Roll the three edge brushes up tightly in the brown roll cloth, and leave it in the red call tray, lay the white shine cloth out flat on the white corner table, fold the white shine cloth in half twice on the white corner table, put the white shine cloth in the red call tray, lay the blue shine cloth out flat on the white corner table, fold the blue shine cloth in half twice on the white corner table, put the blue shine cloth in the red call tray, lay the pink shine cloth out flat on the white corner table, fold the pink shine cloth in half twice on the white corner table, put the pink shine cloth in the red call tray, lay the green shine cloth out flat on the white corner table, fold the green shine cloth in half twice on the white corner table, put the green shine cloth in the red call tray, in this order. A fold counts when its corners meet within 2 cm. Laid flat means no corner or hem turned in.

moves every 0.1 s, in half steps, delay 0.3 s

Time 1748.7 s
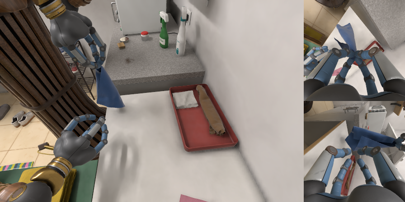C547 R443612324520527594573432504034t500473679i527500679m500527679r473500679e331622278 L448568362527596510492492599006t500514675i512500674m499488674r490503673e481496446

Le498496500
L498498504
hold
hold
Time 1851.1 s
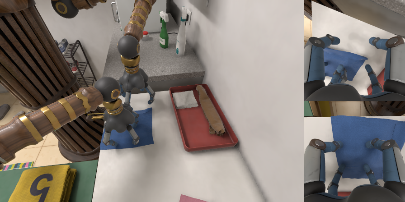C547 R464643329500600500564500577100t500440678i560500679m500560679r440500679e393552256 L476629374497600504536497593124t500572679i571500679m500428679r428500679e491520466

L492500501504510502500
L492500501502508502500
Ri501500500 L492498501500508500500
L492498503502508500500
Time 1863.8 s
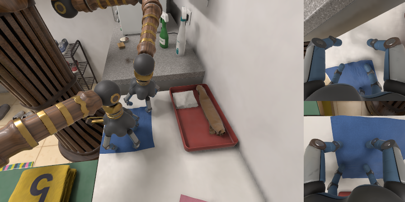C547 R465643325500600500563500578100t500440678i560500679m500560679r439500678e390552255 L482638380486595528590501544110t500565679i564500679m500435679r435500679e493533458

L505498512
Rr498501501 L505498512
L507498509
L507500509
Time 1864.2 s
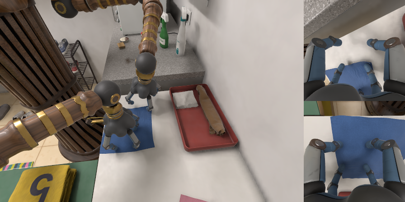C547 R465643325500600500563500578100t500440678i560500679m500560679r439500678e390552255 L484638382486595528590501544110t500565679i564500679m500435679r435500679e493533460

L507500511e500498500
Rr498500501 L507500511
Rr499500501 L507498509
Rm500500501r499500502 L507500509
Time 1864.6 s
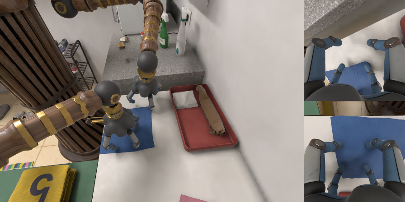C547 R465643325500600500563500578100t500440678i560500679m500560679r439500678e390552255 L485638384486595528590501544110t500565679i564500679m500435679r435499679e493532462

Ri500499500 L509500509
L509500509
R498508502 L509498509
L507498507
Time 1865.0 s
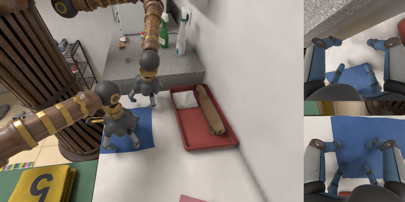C547 R465643325500600500563500578100t500440678i560500679m500560679r440500679e390552255 L487638386486595528590501544110t500565679i564500679m500435679r435500679e493532463

hold
L500494502
L500486500
Rm499500500r499501500 L500478498
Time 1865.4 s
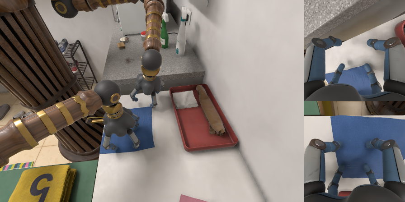C547 R465643325500600500563500578100t500440678i560500679m500560679r440500679e391551255 L489638387486595528590501544110t500565679i564500679m500435679r435500679e493532464

L498470496e498482494
L498466494
L498468494
L498474496
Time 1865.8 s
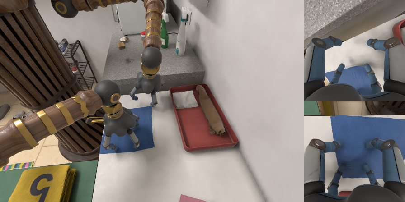C547 R465643325500600500563500578100t500440678i560500679m500559679r440500679e391551255 L489633387486595528590501544110t500565679i564500679m500435679r435500679e493529464

L500480500
Ri500501500 L500490500
hold
hold
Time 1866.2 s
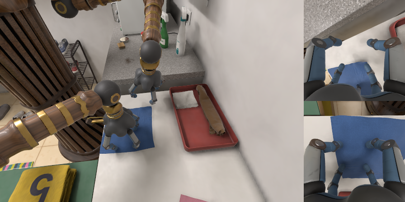C547 R465643325500600500563500578100t500440678i560500679m500560679r440500679e391551255 L489627385486595528590501544110t500565679i564500679m500435679r435500679e493526464

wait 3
R500506502500498502500
R500506504500496502500r500502500
R500506506500496504500m499501500
R502506506i500499500
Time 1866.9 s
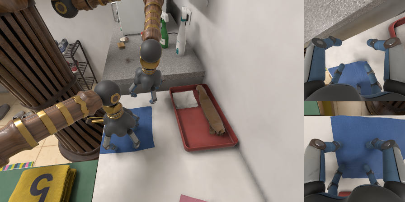C547 R465643325500600500563500578100t500440678i560500679m500560679r440500679e390552255 L489627385486595528590501544110t500565679i564500679m500435679r435500679e493526464

R503504508500496502500r499502501
Rm500502501
L498498502t500497500i497500500m500503500r503500500
Rm501502501 L496498500t500498500
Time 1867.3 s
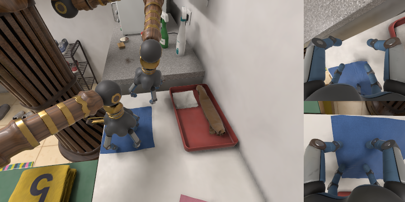C547 R466643325500600500561500579099t500440678i560500679m500558678r441500678e391552256 L489627385486595528590501544110t500565679i564500679m500435679r435500679e493526464

Ri500501500r498502501 L492498499498498498500t500491499i487500498m500513498r514500498
R498498504m501503501 L486498495498496496500t500497500i497500500m500503500r504500500
R498492504e510492505 L481498491496494496500t500492498i490500498m500510498r510500498
R500484504 L475498486496492496500t500502501i504500501m500497501r496500501
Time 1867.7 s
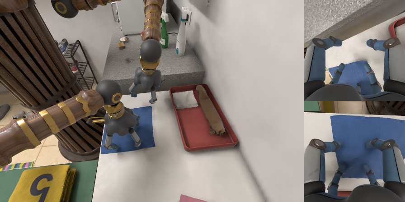C547 R466643326500600500560500580099t500440678i560499679m499559679r441500679e392552256 L488627385486595528590501544105t500562679i562500679m500438679r437500679e492526464

R500476502t500502500i497500500m500497499r503499500 L471498484496490494500e499496490
R496476500500498500500t500508500i492500500m500490499r509498499 L467498483494488494500t500504501e497490490
R492478499500496498500t500511500i488500500m500487499r513498499 L464498481494488494500t500501500e497492492
R488480495502496496500t500511500i488500500m500488500r513499499 L464496481493488493500
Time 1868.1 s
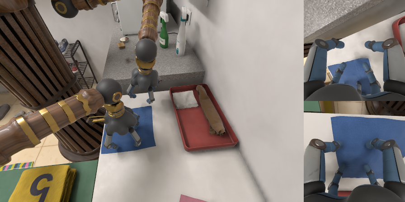C547 R466641326499600500560501580101t500440678i560500679m500561680r439502680e392549256 L484627382488596524587499549094t500557678i556500678m500444678r444500678e492525463

R485478493502494494500t500502499i496500499m500497499r504500499 L464496479493488493500
R481478491501494490500t500508498i487500497m500488497r513500497 L464498481494488494500
R477478490503492488500t500503500i498500500m500497500r503500500 L466498481492490495500
R475480486503492488500t500505499i492500498m500492498r508500498 L470498482494490494500
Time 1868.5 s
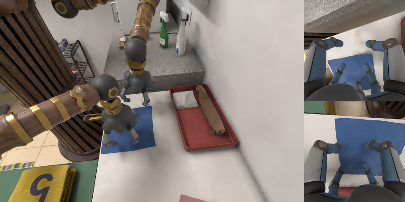C547 R464636325501600501558499582077t500452678i548500679m500549679r452500679e388547254 L477627377491598519582496557099t500560679i560500679m500441679r440500679e492522461

R473480486503492488500t500498502i503500502m500502502r497500502 L472498482494490496500
R473482488503492488500t500501500i497500500m500497500r503500500 L475500484494492496500e499498488
R471484488503492488500t500508498i489500497m500489497r511500497 L479502486494492496500e499498488
R471486488503492488500t500500501i502500501m500502501r498500501 L479502486494492496500e499504488
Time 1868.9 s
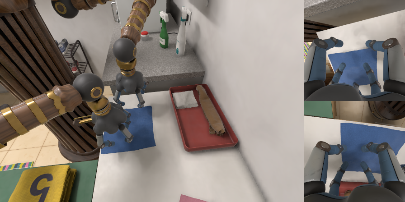C547 R460632322510599503552492585066t500456677i541500677m500542677r459500677e375546249 L470627372494599514577496564100t500560679i560500679m500441679r440500679e491522459

R473488488503494488500 L477504486494492496500e499506488
R475492492503496490500t500495502 L479506484494492496500e499504486
R475494494503496490500t500502500i498500501m500499501r502500501 L479506484494492496500e499504484
R476498498503498492500t500509500i493500500m500491500r509500500 L479508484494492498500e499508484
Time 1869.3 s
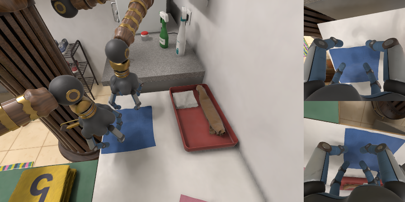C547 R454628319520598506546485588061t500458678i538500677m500539677r462500677e361546246 L465627368496599509573496569100t500560679i560500679m500441679r440500679e491521456

R478498498501500492500t500503499i497500499m500497499r503500499 L479508486494494498500
R478498500501500492500t500509497i487500495m500488495r512500495e460506497 L481508487494494496500
R478498500503500492500t500504500i495500500m500496500r504500500 L483508487494494496500
R480498498504500494500t500503501i498500501m500498501r502500501 L485506489496494498500
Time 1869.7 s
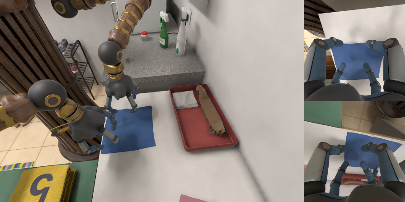C547 R449627317527596509543480588058t500461679i539500679m500539679r462500679e350549245 L461629363498600505568498573100t500560679i560500679m500441679r440500679e490521453

R482498499502500494500t500501501i501500502m500500502r500500502 L487506491496496498500
R486498501500500494500t500503499i495500499m500496499r505500499 L489504493496496498500
R488500501502500496500t500511496i484500494m500485494r515500494 L492502497
Rt500501500i499500500m500499500r501500500
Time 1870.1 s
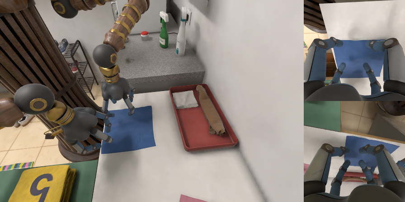C547 R445627316532594511542476588050t500465679i534500678m500535678r466500678e341550244 L457631360500600501565499576100t500560679i560500679m500441679r440500679e490522451

Rt500504499i494500498m500493498r506500498
R498498502t500495503i509500504m500507504r492500504
hold
hold
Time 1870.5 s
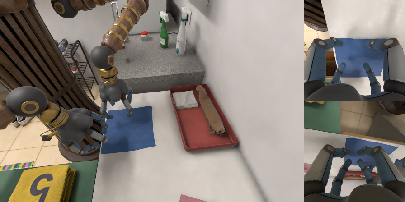C547 R443627316535593512541474587037t500471677i526500676m500527676r474500676e337551245 L456632359500600500564500577100t500560679i560500679m500441679r440500679e490523450

hold
Ri501500500m500501500 L498500502e502514498
Le506534506
Le509550509
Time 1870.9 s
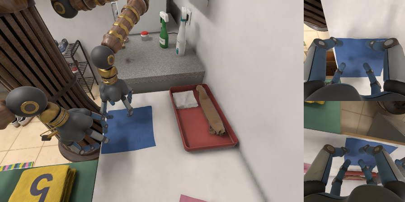C547 R443627316534593512541474587045t500468679i532500679m500532679r468500679e337551245 L456632359500600500564500577100t500560679i560500679m500441679r440500679e490523450

Le509556511
Le507554509
Le504548506
hold
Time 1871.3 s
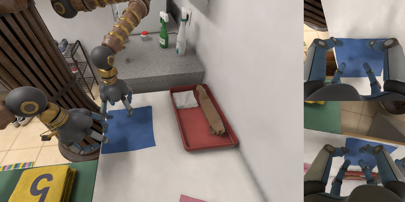C547 R443627316534593512541474587046t500467679i533500679m500533679r468500679e337551245 L456632359500600500564500577100t500560679i560500679m500441679r440500679e492532453

hold
hold
hold
hold
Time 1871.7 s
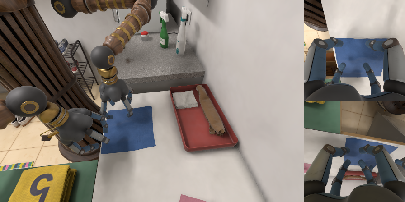C547 R443627316534593512541474587046t500467679i533500679m500533679r468500679e337551245 L456632359500600500564500577100t500560679i560500679m500441679r440500679e493537454

hold
R500500502e506498500 Le502500498
Re506494502 L498500502e500498496
Re504492502 Le502492494
Re502492502 Le502490494
Re502494504 Le500492496
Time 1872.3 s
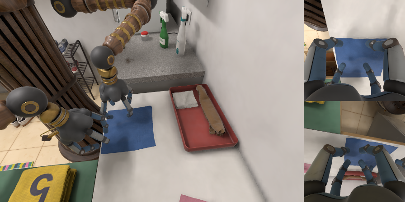C547 R443627316534593512541474587046t500467679i533500679m500533679r468500679e338550245 L456632359500600500564500577100t500560679i560500679m500441679r440500679e493537453

Re502490504 Le500488496
Re502488504 Le500486494
Re502488504 Le500486494
Re502488504 Le498486494
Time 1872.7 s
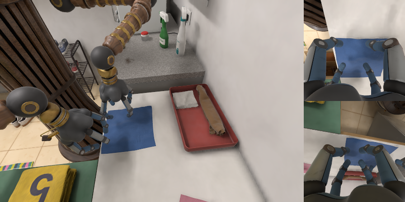C547 R443627316534593512541474587046t500467679i533500679m500533679r468500679e337548245 L456632359500600500564500577100t500560679i560500679m500441679r440500679e493534453

Re502490504 Le498488496
R498496502e502490504 Le498490496
Re500492502 L500496502
hold
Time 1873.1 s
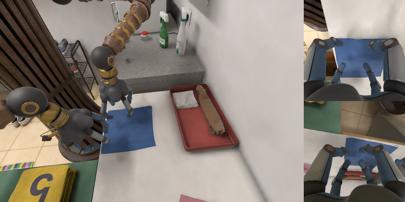C547 R443628316534593512541474587046t500467679i533500679m500533679r468500679e337545246 L456632359500600500564500577100t500560679i560500679m500441679r440500679e492530452

hold
hold
hold
L498498504
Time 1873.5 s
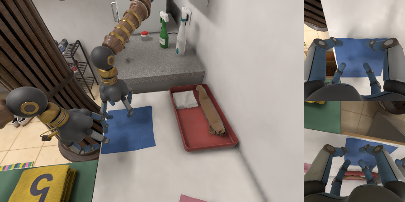C547 R443627316534593512541474587046t500467679i533500679m500533679r468500679e337544246 L456632359500600500564500577100t500560679i560500679m500441679r440500679e492529451

hold
R498498504 L498500502
R492500505500500498500 L498504500
R486504505500502496500 L498512498
R480508504502502494500 L498518496
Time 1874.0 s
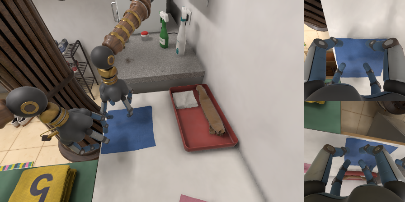C547 R443627316534593512541474587046t500467679i533500679m500533679r468500679e337544246 L456632359500600500564500577100t500560679i560500679m500441679r440500679e492529451

R474510506503500492500 L498522494500498500500
R472510506501500492500 L498524494
R470512506501502492500 L498526494
R471512508503502490500 L498524494
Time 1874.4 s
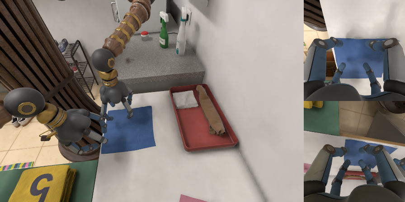C547 R440629317538592512541472587046t500467679i533500679m500533679r468500679e329547248 L456635358500600500564500577100t500560679i560500679m500441679r440500679e492532450

R471512508503502490500 L498518496e497506490
R470514506503502490500 L498512496
R475514508503502490500 L500510498
R481512508501502490500 L500510500
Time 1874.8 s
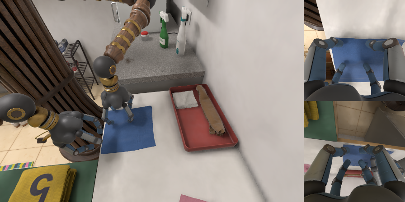C547 R434632318544589514539467586046t500467679i533500679m500533679r468500679e316552251 L456641356500600500563500578100t500560679i560500679m500441679r440500679e491535448

R485510509501502492500 L500506500
R491510511501504492500e469518517
R493510511501506490500e475512514 Li499499500
R493508511503506490500e471514516 L498504504r499500500
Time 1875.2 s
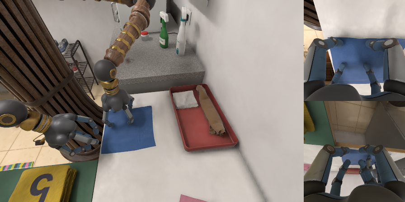C547 R430635319551585514538463585046t500467679i533500679m500533679r468500679e305557257 L456643355500600500563500578100t500560679i560501679m500441679r441500679e490536447

R493508511503508488500e470518520 L496504506
R495508510503510488500e468522525 L493504511
R495508510503510488500e468526529 L491504515i499499501
R495508510503508490500e470526528 L489504519m501499500
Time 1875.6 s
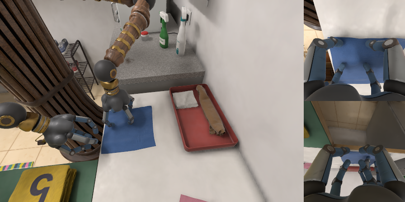C547 R428637321558580514539458582046t500467679i533500679m500533679r468500679e298561261 L456643355500600500563500578099t500560679i560501678m500441679r441500679e491536447

R495506512503508490500e474524526 L488504521r500501500
R495506510501508492500e480520522 L486504521i503500501
R497506512501508492500e485518519 L486504523i504500501
R497506510502506494500e493510511 L486504523t500501500i505500501r501500500
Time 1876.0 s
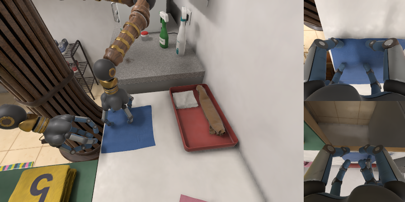C547 R428639323566575511540453578046t500467679i533500679m500533679r468500679e291567267 L454643358500600500563500578100t500559679i556499678m500440679r440500679e491536449

R497506510e500506502 L486504523i506501501
R499506510e508502495 L486504521
R499504510e513498491 L488504521i506501501
R499506510e517496487 L489504519
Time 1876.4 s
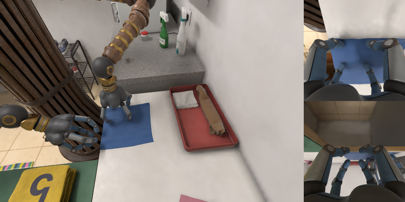C547 R427641325570571509542450576046t500467679i533500679m500533679r468500679e289570270 L451643362500600500563500578100t500560679i557499678m500440679r439500679e491536451

R499506512e517496487 L489504517
R501504510e517496489 L491504513i505501502r502500500
R501504508e519494486 L495504510
R501504508e519492484
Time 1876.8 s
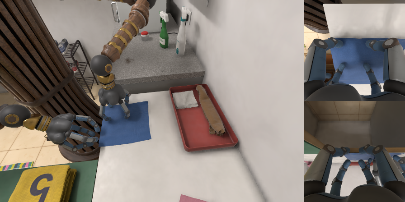C547 R427642326570571509542450576046t500467679i533500679m500533679r468500679e291569268 L449643365500600500563500578101t500560679i559500678m500440679r440500679e492536453

Re517492487
R498500504e511494491
Re506498496
Li503501501
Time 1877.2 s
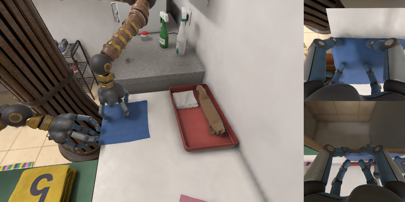C547 R428643328570571509542450576046t500467679i533500679m500533679r468500679e294568266 L449643366499600500563500578101t500560679i560500679m500440679r441500679e492536454

hold
R500498502t500498500i502500500m500502500r497500500
R506504502500502498500t500497500i503500500m500503500e513500493 L496504504r500500501
R512508501r497500500e523498486 L494504504
R514510499e529498484
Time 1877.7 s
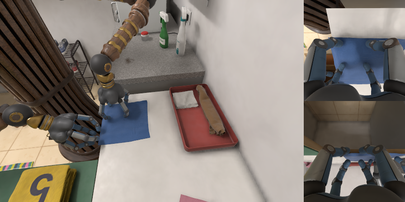C547 R428643328570571509542450576046t500467679i533500679m500533679r467500679e295568266 L449643366499600501563500578101t500560679i560500679m500440679r441500679e492536454

R516510499e531498483 L494504502
R516506503
R516502505 Li502500500r500499499
R516500503
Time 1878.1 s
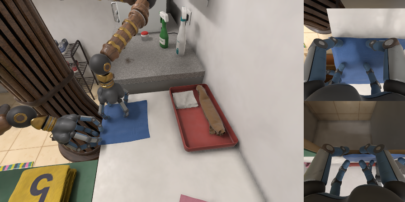C547 R431646327570570508542449575051t500464679i536500679m500535679r465500679e300568263 L448643366500600500563500578101t500560679i561501679m500440679r440501679e492536453

R516498503 Li502499500
R512498503 L498504504
R508500503t500503500i497500500m500497500r503500500 Lt500499500
R506502502t500504498i495500498m500495498r505500498 Li502498501
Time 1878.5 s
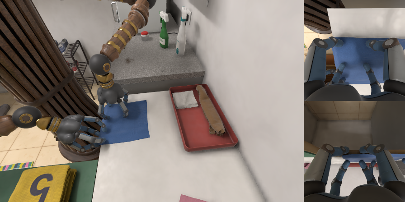C547 R435646328570571508542449575051t500464679i536500679m500536679r464500679e305569262 L448643366500600500563500578101t500560679i560501679m500440679r440500679e492536453

R502502500t500503500i498500500m500498500r503500500
R500498498t500503499i496500499m500497499r503500499
R500496496t500505499i492500498m500494498r506500498
R498494496t500504498i492500497 Lm500500501r500501501
